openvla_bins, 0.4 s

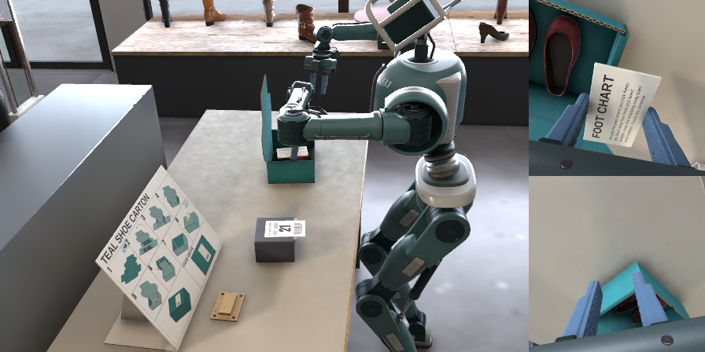R 202 -324 2192, -6 94 33, 82 24 -52, 35. L 95 -83 1916, -11 86 50, 3 50 -86, 59. Base. Camera 1060, -7 -85 -52

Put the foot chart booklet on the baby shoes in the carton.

128 128 128 128 128 128 81 128 92 194 128 141 136 126 128 128 128
